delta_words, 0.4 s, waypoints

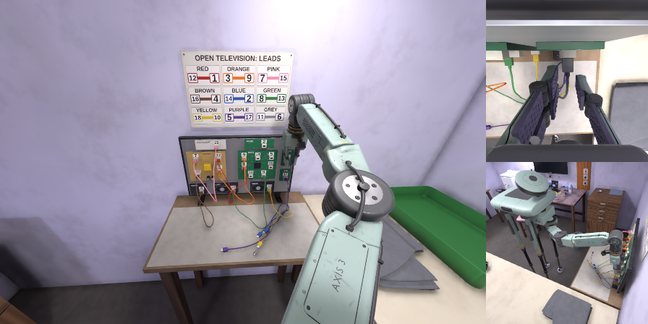R 206 316 628, 4 98 21, 100 -5 4, 22. Base. Head -3 27. Camera 561, 0 45 89, 100 0 0

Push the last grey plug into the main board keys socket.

R left 3 down 15 near 90 tipaway 2 ccw 9 tipleft 1
